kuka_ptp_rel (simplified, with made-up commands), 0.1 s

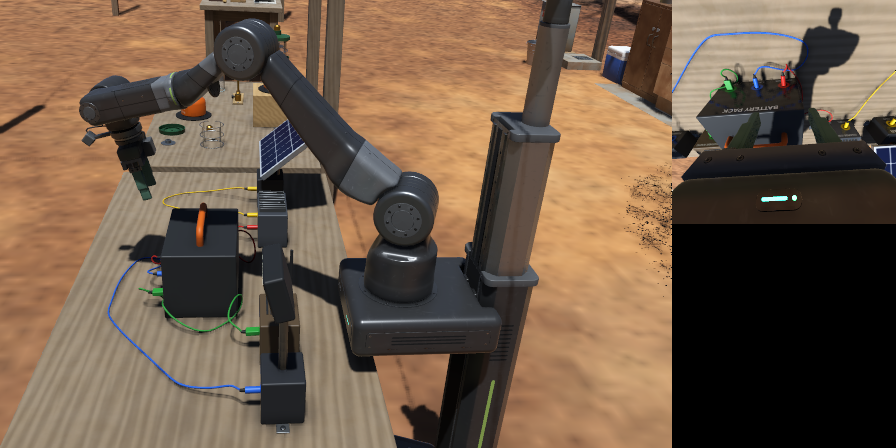R joints 20 57 50 -6 87 160, 605 -291 233, -26 -1 -96, 1 -100 0, 69. Torso joints 540. Base. Camera 365 1137 864, -13 -88 -45, -99 11 6

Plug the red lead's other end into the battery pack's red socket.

PTP_REL {A1 0.03, A2 -0.46, A3 -0.39, A4 0.27, A5 0.51, A6 -0.17}
